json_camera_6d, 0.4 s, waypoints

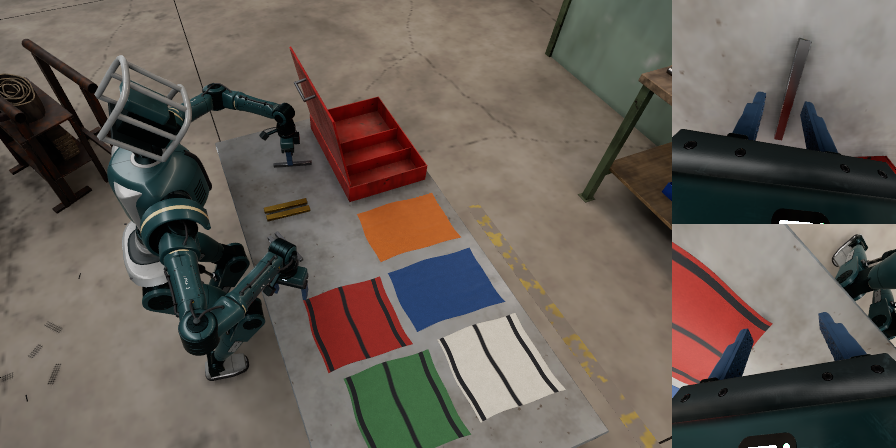R -136 205 1430, 3 63 78, -96 -19 19, 80. L -178 -256 1835, 3 63 78, -7 -77 63, 44. Base. Camera 1319, -3 -62 -78
{"right": {"position": [-0.136, 0.205, 1.430], "rotation": [-0.272, 0.753, -0.599, -0.962, -0.194, 0.192], "gripper": 0.080}, "left": {"position": [-0.178, -0.256, 1.835], "rotation": [-0.997, 0.067, -0.022, -0.066, -0.773, 0.631], "gripper": 0.044}, "base": [0.000, 0.000, 0.000]}

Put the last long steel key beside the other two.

{"right": {"position": [-0.136, 0.209, 1.426], "rotation": [-0.328, 0.738, -0.590, -0.945, -0.241, 0.223], "gripper": 0.080}, "left": {"position": [-0.171, -0.256, 1.849], "rotation": [-0.998, 0.066, -0.019, -0.063, -0.776, 0.628], "gripper": 0.044}, "base": [0.000, 0.000, 0.000]}
